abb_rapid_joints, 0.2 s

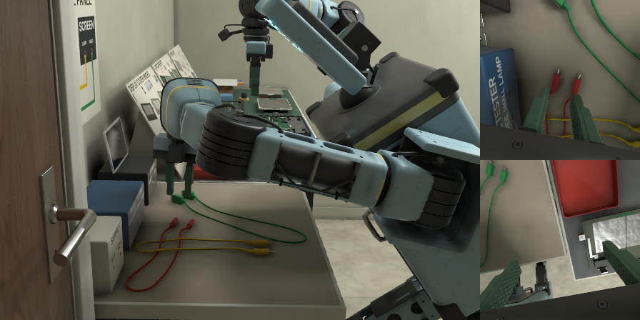R joints 40 133 27 115 -38 94 -144, 355 -320 1069, 0 0 -100, 0 -100 0, 110. L joints 139 6 -91 82 100 -92 -24, 526 -32 882, 6 1 -100, -98 18 -5, 29. Torso joints 257. Base. Camera 414 1058 1289, -2 -96 -29, -100 1 2
T_ROB_R: MoveAbsJ [40.2,133.1,27.1,115.1,-38.1,94.0,-143.6], vmax, fine, tool0;
T_ROB_R: g_MoveTo 110.0;
T_ROB_L: MoveAbsJ [139.5,6.2,-90.8,82.4,99.9,-92.0,-24.1], vmax, fine, tool0;
T_ROB_L: g_MoveTo 29.0;
Set_torso [257.2];
Set_base [0.0,0.0,0.0];

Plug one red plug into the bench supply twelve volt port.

T_ROB_R: MoveAbsJ [40.0,133.0,27.0,115.4,-38.3,93.6,-143.6], vmax, fine, tool0;
T_ROB_L: MoveAbsJ [137.5,6.2,-92.8,82.5,97.7,-89.3,-24.3], vmax, fine, tool0;
T_ROB_L: g_MoveTo 28.2;
Set_torso [259.6];
